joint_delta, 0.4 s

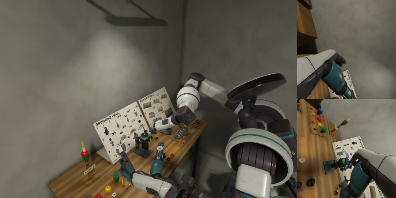R joints 143 12 -94 123 55 -96 67, 607 150 188, 35 -36 -87, 82 56 10, 32, tips 23 20 141, 24 92 137, 9 54 93. L joints 29 43 74 134 89 -75 100, 450 531 409, 68 -72 12, -72 -65 24, 119, tips 21 14 152, 30 -130 154, 6 -130 154. Torso joints 294. Base. Camera 170 866 817, 54 -73 -41, -81 -58 -3

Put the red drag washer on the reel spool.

R450528510558507469654488t501508492i501493498m500500500 L500500499501499500500500t500500500i500500500m500500500 B500500500
